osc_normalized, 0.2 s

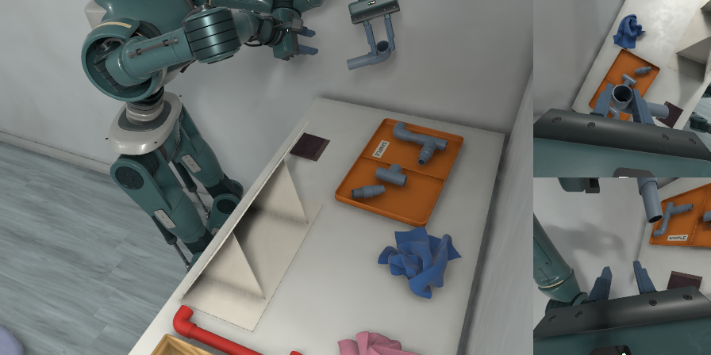R 437 54 1137, 63 59 -50, 20 -75 -63, 39. L 618 -3 1154, 28 -46 -84, -95 0 -32, 32. Base. Camera 553 -1126 1726, -17 73 -66, 98 16 -7

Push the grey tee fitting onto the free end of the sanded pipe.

[0.108, -0.060, -0.169, -0.096, 0.042, -0.083, 0.13, 0.017, 0.031, -0.009, 0.046, 0.005, 0.062, 0.97, 0.000, 0.000, 0.000]
